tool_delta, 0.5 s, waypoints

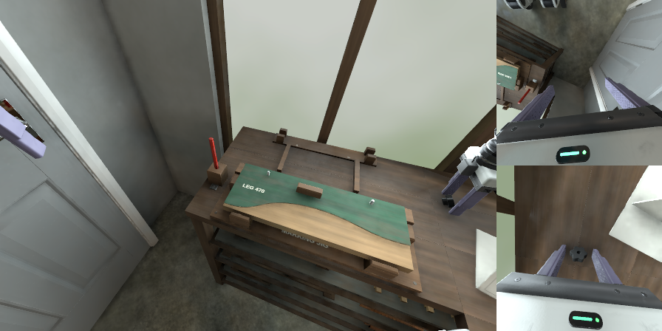R 628 528 359, 10 99 -3, -34 0 -94, 66. L -401 212 224, -2 98 20, -97 3 -26, 128. Base. Head -9 46. Camera 549, 0 72 70, 100 0 0

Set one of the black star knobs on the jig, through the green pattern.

R500500501500500500460 L500500500 B500500500 E501500
